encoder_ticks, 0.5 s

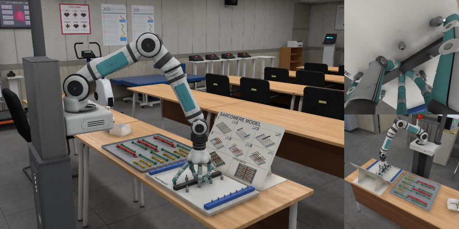R joints 35 54 100 0 25 50, 486 -296 752, 0 0 -100, 10 -100 0, 18, tips 0 -18 145, 112 -36 130, 9 14 145, -9 14 145, -112 -36 129. Torso joints 712. Base. Camera -332 -1441 1404, 50 83 -24, 86 -51 -1
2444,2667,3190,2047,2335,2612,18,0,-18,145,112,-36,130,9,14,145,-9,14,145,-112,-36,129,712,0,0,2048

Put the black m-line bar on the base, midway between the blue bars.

2444,2667,3190,2048,2335,2612,25,0,-22,145,112,-36,130,12,18,145,-12,17,145,-112,-36,129,712,0,0,2048
